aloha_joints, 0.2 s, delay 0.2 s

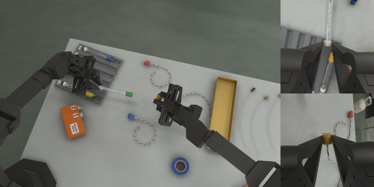R joints 55 46 61 -22 36 158, 477 54 873, 53 38 -76, 84 -11 53, 18. L joints 13 20 97 26 62 90, 471 299 887, -3 -38 -92, -100 1 2, 17. Camera 130 64 1785, 36 7 -93, 19 -98 0
[0.220, 0.349, 1.685, 0.445, 1.088, 1.579, 0.26, 0.965, 0.798, 1.065, -0.377, 0.634, 2.756, 0.28]

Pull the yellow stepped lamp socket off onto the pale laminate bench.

[0.106, 0.467, 1.487, 0.452, 1.200, 1.419, 0.11, 0.954, 0.851, 0.946, -0.138, 0.783, 2.672, 0.12]
